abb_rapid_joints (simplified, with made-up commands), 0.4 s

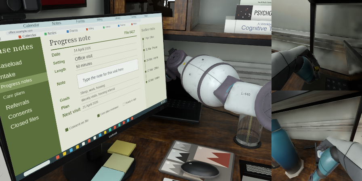R joints -26 26 -20 144 -25 -59 96, 348 -140 130, 42 46 -78, 74 -67 0, 119, tips 21 -14 152, 30 130 154, 6 130 155. L joints 49 11 -14 57 -25 -57 104, 955 356 101, 59 -8 -80, -24 -97 -8, 10, tips 22 -40 153, 30 -73 154, 6 -68 154. Torso joints 554. Camera 44 820 490, 84 -42 -35, -44 -90 1
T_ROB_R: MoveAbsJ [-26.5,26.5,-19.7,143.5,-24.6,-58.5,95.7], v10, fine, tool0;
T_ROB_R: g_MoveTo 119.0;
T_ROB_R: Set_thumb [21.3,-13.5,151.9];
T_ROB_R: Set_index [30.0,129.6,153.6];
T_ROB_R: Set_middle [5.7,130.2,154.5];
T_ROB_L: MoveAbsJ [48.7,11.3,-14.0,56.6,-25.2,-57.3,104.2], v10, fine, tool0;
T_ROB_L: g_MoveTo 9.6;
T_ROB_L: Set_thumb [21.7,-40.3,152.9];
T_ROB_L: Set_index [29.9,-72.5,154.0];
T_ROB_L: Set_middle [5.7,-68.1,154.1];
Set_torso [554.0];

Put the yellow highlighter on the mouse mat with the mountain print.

T_ROB_L: MoveAbsJ [37.3,12.7,-16.7,76.6,-26.6,-64.0,103.9], v300, fine, tool0;
T_ROB_L: g_MoveTo 0.0;
T_ROB_L: Set_thumb [21.7,-48.5,151.2];
T_ROB_L: Set_index [29.9,-67.6,153.0];
T_ROB_L: Set_middle [5.9,-66.1,153.4];
